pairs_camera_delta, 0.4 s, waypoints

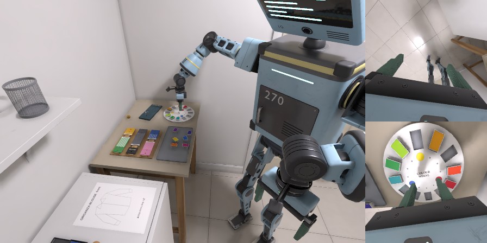R -15 -105 1421, 3 82 57, 0 -57 82, 50. L 246 243 514, 3 82 57, -53 -47 70, 110. Base. Camera 786, -3 -82 -57

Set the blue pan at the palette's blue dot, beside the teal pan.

R: position x=+15 y=+78 z=-123 rotation rx=-0.2 ry=-4.1 rz=-2.8 | L: position x=+0 y=+0 z=+0 rotation rx=+0.0 ry=+0.0 rz=+0.1 | base forward=+0 left=+0 turn_left=+0.0
